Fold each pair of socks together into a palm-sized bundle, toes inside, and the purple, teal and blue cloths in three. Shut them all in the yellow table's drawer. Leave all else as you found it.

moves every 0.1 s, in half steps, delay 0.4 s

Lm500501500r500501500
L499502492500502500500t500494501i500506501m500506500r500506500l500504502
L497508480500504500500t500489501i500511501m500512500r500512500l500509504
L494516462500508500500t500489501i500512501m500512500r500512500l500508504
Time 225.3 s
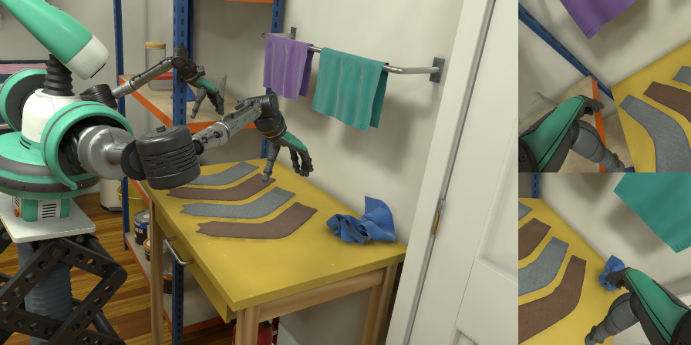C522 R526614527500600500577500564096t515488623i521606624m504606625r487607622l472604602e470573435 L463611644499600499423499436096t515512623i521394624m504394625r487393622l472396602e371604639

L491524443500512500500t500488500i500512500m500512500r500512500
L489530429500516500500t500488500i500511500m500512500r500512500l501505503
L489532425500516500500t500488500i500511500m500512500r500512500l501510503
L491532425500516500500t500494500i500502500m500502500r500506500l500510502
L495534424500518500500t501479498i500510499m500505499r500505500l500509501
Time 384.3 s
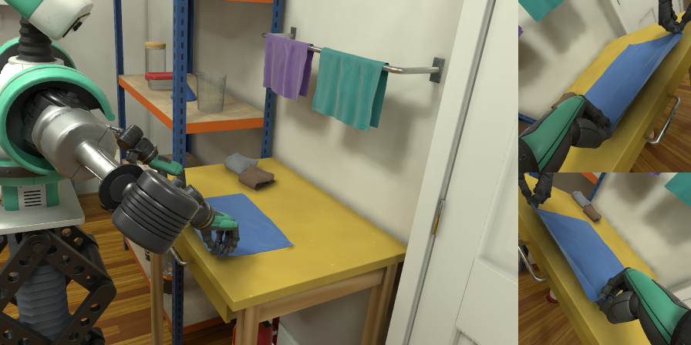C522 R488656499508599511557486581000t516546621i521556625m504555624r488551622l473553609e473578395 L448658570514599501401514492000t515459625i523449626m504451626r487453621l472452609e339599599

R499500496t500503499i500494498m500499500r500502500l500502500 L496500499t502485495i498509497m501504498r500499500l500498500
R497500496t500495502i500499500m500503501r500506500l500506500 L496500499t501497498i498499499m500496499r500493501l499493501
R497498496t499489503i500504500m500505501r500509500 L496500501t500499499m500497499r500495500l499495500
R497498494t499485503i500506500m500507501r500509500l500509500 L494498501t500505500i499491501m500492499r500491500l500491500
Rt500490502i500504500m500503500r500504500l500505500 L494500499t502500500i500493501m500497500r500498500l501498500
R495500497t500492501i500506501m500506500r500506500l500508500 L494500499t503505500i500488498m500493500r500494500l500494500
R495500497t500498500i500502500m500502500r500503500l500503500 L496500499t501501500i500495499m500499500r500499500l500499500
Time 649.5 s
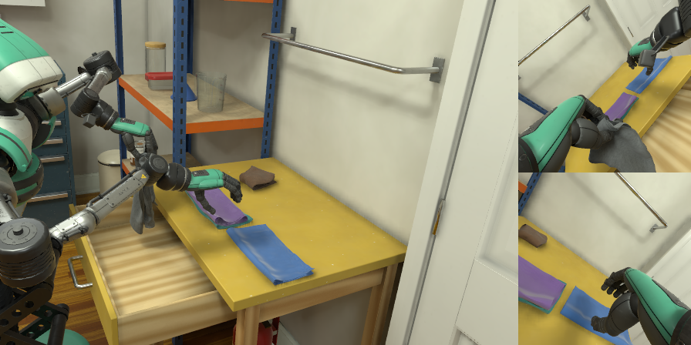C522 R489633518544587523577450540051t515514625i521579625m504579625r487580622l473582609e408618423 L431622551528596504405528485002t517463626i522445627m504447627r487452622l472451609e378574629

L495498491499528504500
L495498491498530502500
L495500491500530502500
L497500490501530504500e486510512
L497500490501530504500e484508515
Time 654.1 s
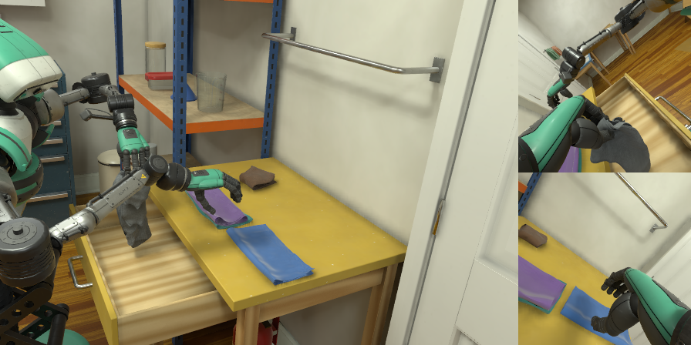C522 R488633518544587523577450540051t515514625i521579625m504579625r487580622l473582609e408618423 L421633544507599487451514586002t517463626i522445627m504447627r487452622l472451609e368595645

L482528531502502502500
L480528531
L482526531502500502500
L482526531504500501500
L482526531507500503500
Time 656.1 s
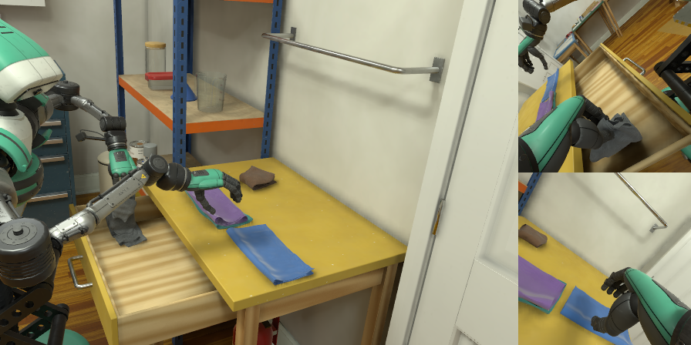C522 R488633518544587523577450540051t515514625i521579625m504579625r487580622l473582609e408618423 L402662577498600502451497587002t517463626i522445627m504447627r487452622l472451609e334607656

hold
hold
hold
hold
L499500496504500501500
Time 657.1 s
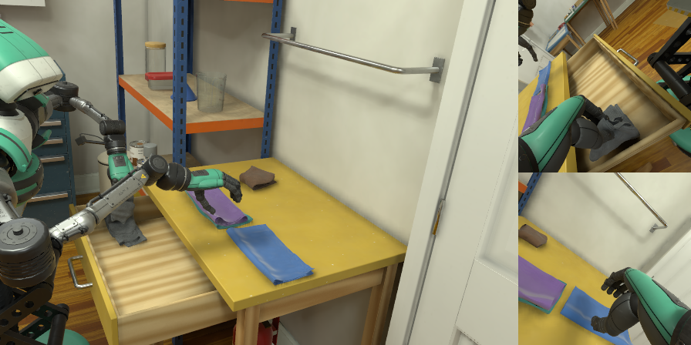C522 R488633518544587523577450540051t515514625i521579625m504579625r487580622l473582609e408618423 L400667580495599509451490586002t517463626i522445627m504447627r487452622l472451609e332607657

L511520478531500518500
L511522478531500518500
L511524478524500513500
L511524478513500506500
L511522478
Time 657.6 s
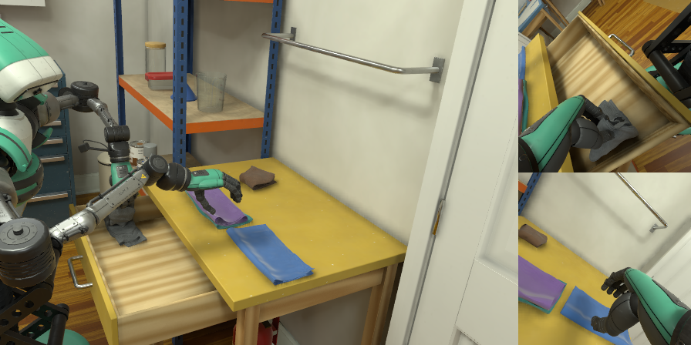C522 R488633518544587523577450540051t515514625i521579625m504579625r487580622l473582609e408618423 L402671577482594530454465582002t517463626i522445627m504447627r487452622l472451609e352605653

R498498500 L511520480
L511520480500500500500
L511522478
L513522478
L511520478e523504480
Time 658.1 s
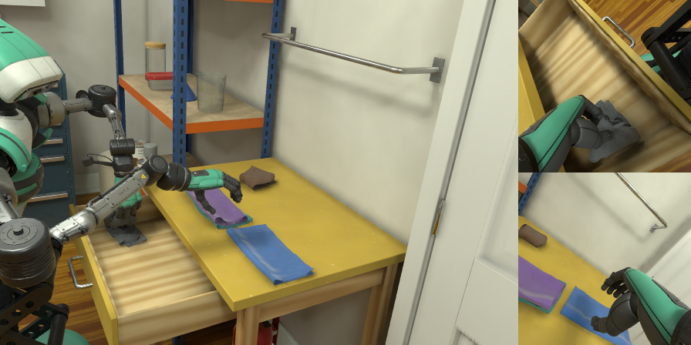C522 R488633518544587523577450540051t515514625i521579625m504579625r487580622l473582609e408618423 L405677572475587543457450575002t517463626i522445627m504447627r487453622l472451609e370606644

L511520478
L513520478
L511518480493500497500
L511514480489500492500
L508510487487500492500
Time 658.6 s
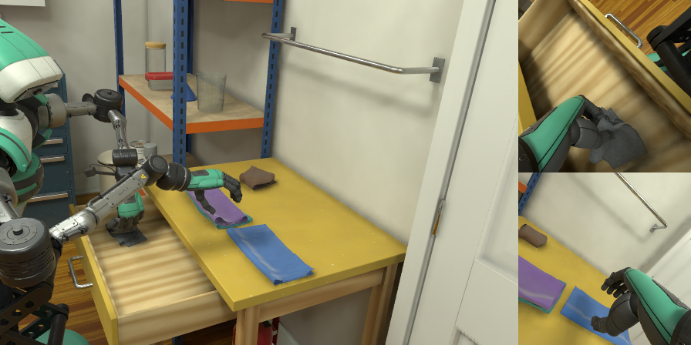C522 R488633518544587523577450540051t515514625i521579625m504579625r487580622l473582609e408618423 L408683566475587543457450575002t517463626i522445627m504447627r487453622l472451609e377608639

L505506491489500494500
L503502495
L500502498498500498500
hold
hold
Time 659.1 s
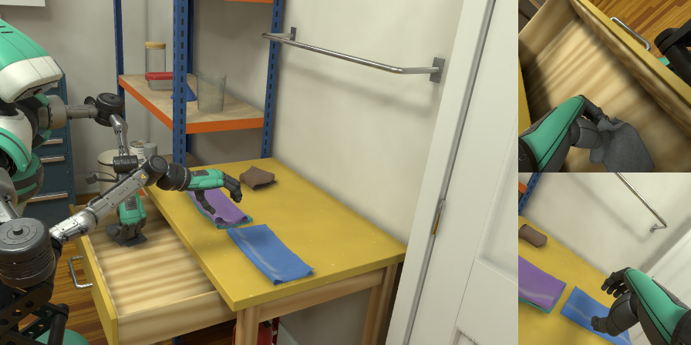C522 R488633518544587523577450540051t515514625i521579625m504579625r487580622l473582609e408618423 L411687561479590537455457579002t517463626i522445627m504447627r487453622l472451609e379611638

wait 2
L504500499500504500500
L508500499500510500500
L510502499500512500500
L508502501500512500500
L508502501500512500500
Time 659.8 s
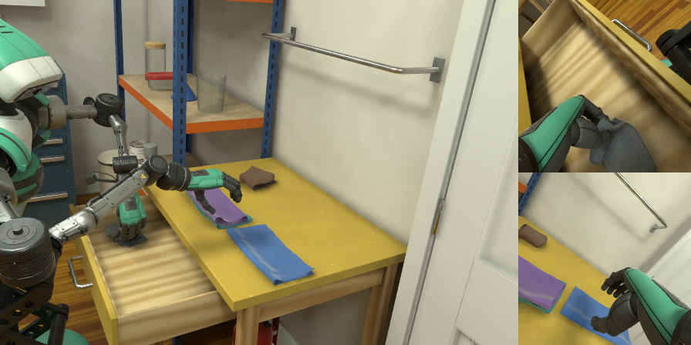C522 R488633518544587523577450540051t515514625i521579625m504579625r487580622l473582609e408618423 L411687561480591535455459579002t517463626i522445627m504447627r487453622l472451609e378612638

L508500499500510500500t500474490m500508496
L506500497500506500500t499483494i498507497m500501497r499494501l498494501
L503500495t498502498i499493499m500488499r500486501l498484501
L503498495t498515499i499483500m500482499r500477500l500477500
L503498495t499519499i500482499m500485499r500483499l502480499
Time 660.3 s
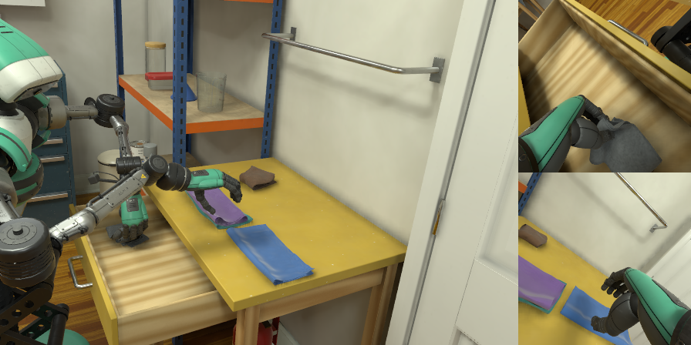C522 R488633518544587523577450540051t515514625i521579625m504579625r487580622l473582609e408618423 L413688561483591537463459583002t517463626i522445627m504447627r487453622l472451609e379612637

L501498496t499517499i500486499m500488499r501491499l502488499
L501498494t500507500i500496499m500495500r501493499l501494499
L501498494t500501500
L501498494r500496500
L501498496
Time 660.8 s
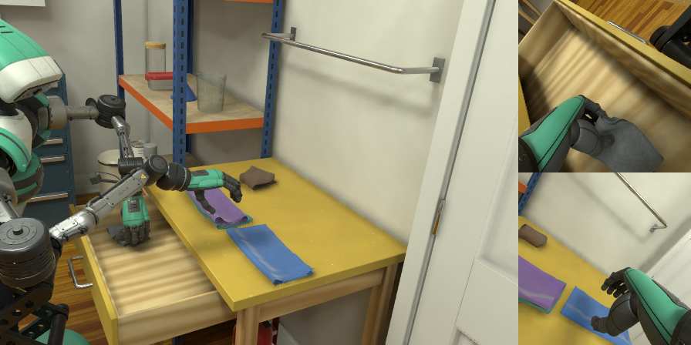C522 R488633518544587523577450540051t515514625i521579625m504579625r487580622l473582609e408618423 L414688560484591537465459584027t515474625i521431626m504432626r487433622l471430610e380612636

L503498495
L503492495
L501486496
L499488496
hold
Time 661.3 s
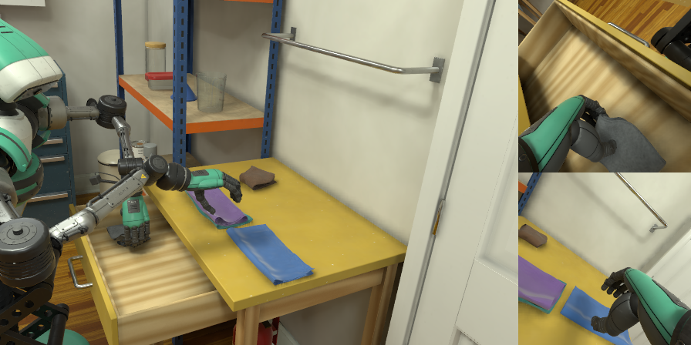C522 R488633518544587523577450540051t515514625i521579625m504579625r487580622l473582609e408618423 L415687558484591538465459584038t515480624i521426625m504426625r488426621l472424609e381612635

hold
hold
L502498498498500500500t500505500i500495500m500495500r500495500l500494500
L503496495496500499500t500506500i500494500m500494500r500494500
L505494491491500497500
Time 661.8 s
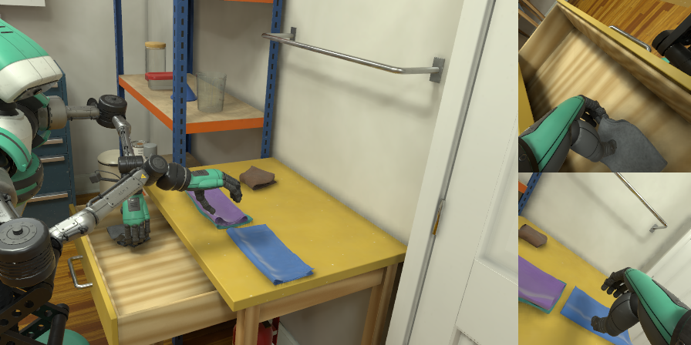C522 R488633518544587523577450540051t515514625i521579625m504579625r487580622l473582609e408618423 L415686557484591537465459584038t515480624i521426625m504426625r488426622l472424609e382612635

L504492487489500496500t500501500i500499500m500499500r500499500l500499500
L504490489489500494500t500505500i500495500m500495500r500495500l501497500
L505486491487500494500t500508500i500492500m500492500r500492500l501495501
L503480493487498494500e486492514
L501476496487498494500
L502470498487498494500l500498499
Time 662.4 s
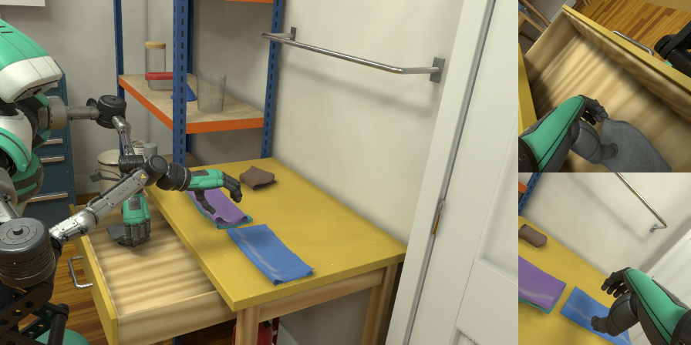C522 R488633518544587523577450540051t515514625i521579625m504579625r487580622l473582609e408618423 L416685556485593534464463586049t515485624i521421625m504421626r488420622l472418609e381612636

L500468498485496494500t500502500i500498500m500498500r500498500l499496499
L500466500487494494500t500508500i500493500m500493500r500493500l499492497
L499466504489494496500t500510500i500490500m500490500r500490500l500492497
L499464506491494495500l500492497
L497464509491494493500
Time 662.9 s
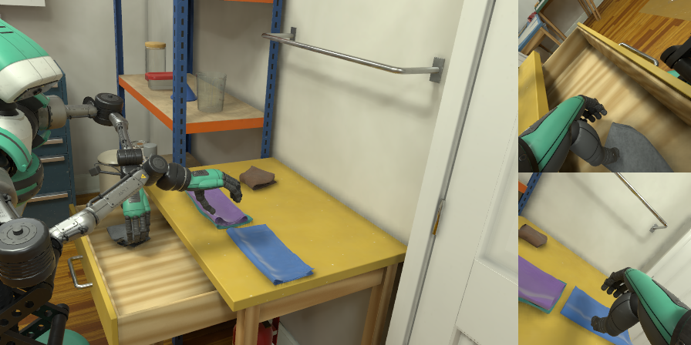C522 R488633518544587523577450540051t515514625i521579625m504579625r487580622l473582609e408618423 L417679553491597522461477589064t515493624i521413625m504413626r488413622l473413610e377611639

L496464513493494491500l499495498
L496462515495494491500t500503500i500497500m500497500r500497500l499496498
L498460516495494493500t500508499i500495500m500492500r500492500l499493496
L500460516495494493500t500508499i500494500m500491500r500491500
L500460514497494492500i500494499
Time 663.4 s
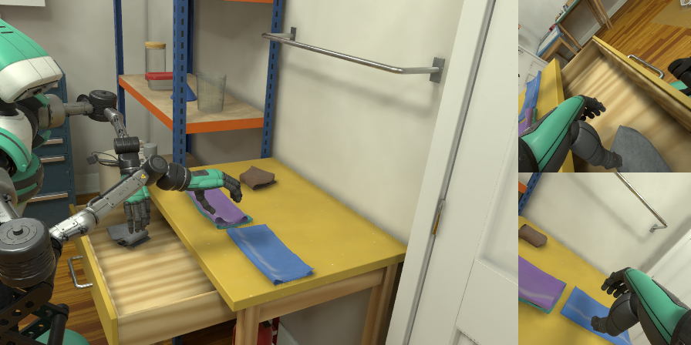C522 R488633518544587523577450540051t515514625i521579625m504579625r487580622l473582609e408618423 L417670554496599511456488589085t515503624i521403625m504403626r488403622l473404607e370610644

L502460514497494494500e479480511
L504458516497494494500
L504458516499494494500t500501500
L507458517499494494500
L506460515499496496500
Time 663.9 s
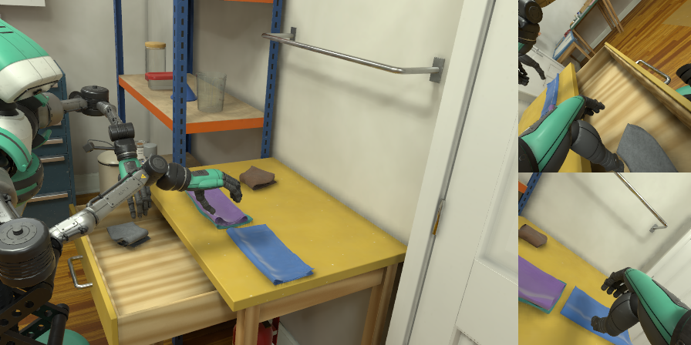C522 R488633518544587523577450540051t515514625i521579625m504579625r487580622l473582609e408618423 L417660558503600506450496587096t515511623i521396625m504394626r487394622l472400604e362607649

L506468513500496498500
L505478509502498498500
L503488504
hold
hold
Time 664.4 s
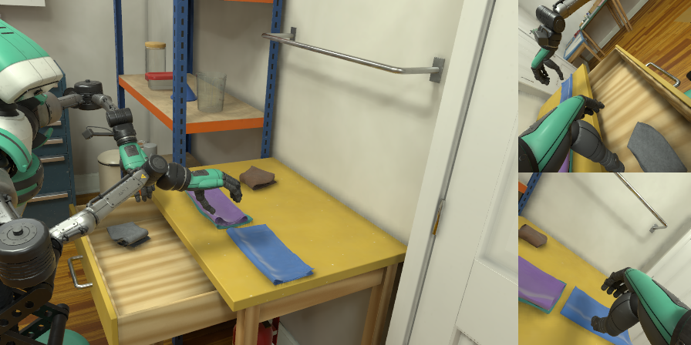C522 R488632518544587523577450540051t515514625i521579625m504579625r487580622l473582609e408618423 L419650562508600505446500584096t515512623i521394624m504394626r487393622l472399604e357603651

hold
L507490505500498498500
L514478512502496498500
L528460524503494495500
L537452531503494495500
L548458537503492493500
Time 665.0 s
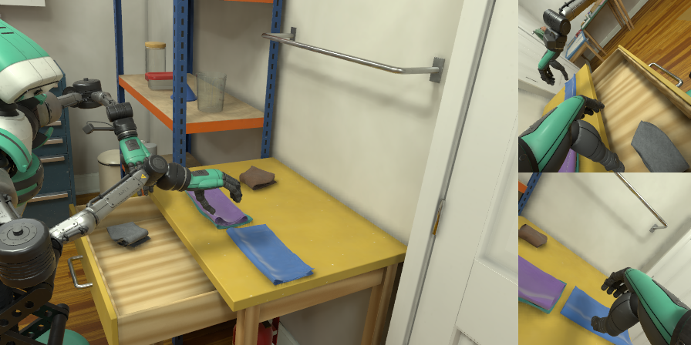C522 R488633518544587523577450540051t515514625i521579625m504579625r487580622l473582609e408618423 L420646563509599506445500584096t515512623i521394624m504394626r487393622l472399604e357602651

L555470540505492493500e504486497
L559478544507492493500e509488495
L563484543507490493500e510492497
L565490545507490493500e515498494
L570490546507490491500e519498491
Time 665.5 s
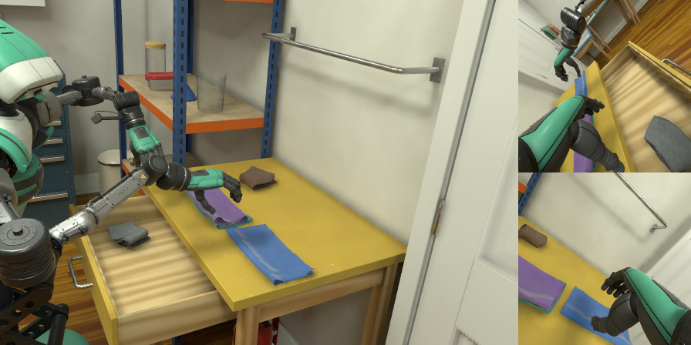C522 R488632518544587523577450540051t515514625i521579625m504579625r487580622l473582609e408618423 L428638569512599508441500581096t515512623i521394624m504394626r487393622l472399604e357600651

L570492546505492491500e519498491
L570494546505492493500
L571496544507492493500
L571500542507492493500
L571502540505492493500
